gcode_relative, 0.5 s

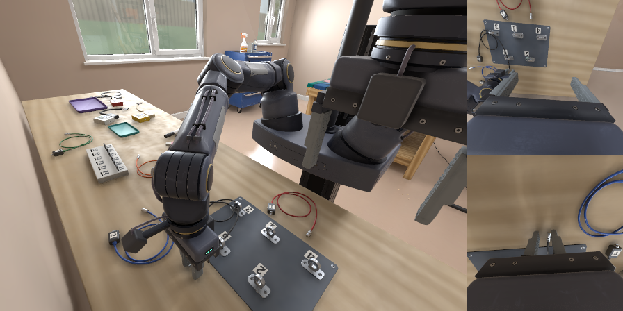R 625 59 20, 0 0 -100, 0 -100 0, 24. L 514 249 292, 0 0 -100, 0 100 0, 110. Base. Camera 751 281 426, -61 -60 -51, -72 69 5

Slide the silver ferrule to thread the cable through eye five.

T1 G91 G1 X0.1 Y-0.4 Z1.2 A0.0 B0.0 C0.0 S44.3
